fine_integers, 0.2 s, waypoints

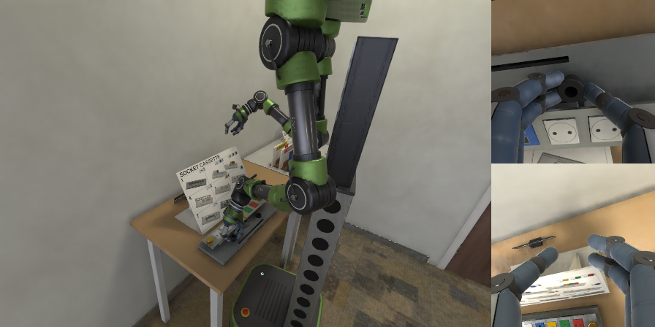R 460 -220 1144, 50 0 -87, -35 -92 -20, 32, tips 0 -25 146, 12 24 146, -12 24 147. L 222 194 844, -2 -4 -100, 42 91 -5, 20, tips 0 19 145, 12 -18 147, -12 -19 146. Base. Camera -80 851 1568, 34 -82 -46, -91 -41 6
46007,-22041,114357,-28764,6072,-7692,3190,0,-2529,14581,1152,2380,14621,-1151,2360,14678,22217,19369,84403,-6761,-30543,688,2010,0,1878,14475,1152,-1826,14657,-1152,-1858,14623,0,0,0

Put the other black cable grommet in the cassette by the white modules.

46018,-22028,114357,-28765,6072,-7687,3149,0,-2521,14585,1152,2365,14617,-1151,2413,14683,22165,19380,83774,-6753,-30543,688,504,0,610,14034,1152,-491,14188,-1151,-761,14284,-4,15,0
